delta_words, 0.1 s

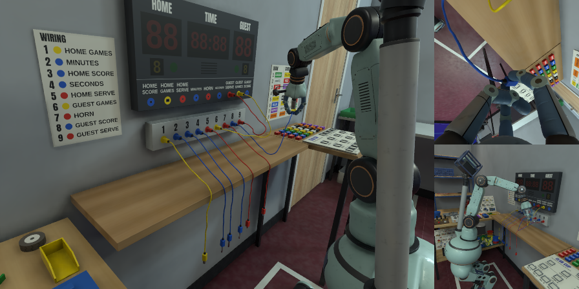R 351 194 1090, 13 93 35, 31 -37 87, 21, tips 0 28 100, 13 4 146, -13 4 146. Base. Camera 1262, 1 32 95, 100 -5 0

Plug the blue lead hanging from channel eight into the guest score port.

R left 26 up 49 away 18 tipaway 2 ccw 16 tipright 1 close 14t500500500i489499495m511498495 B500500500
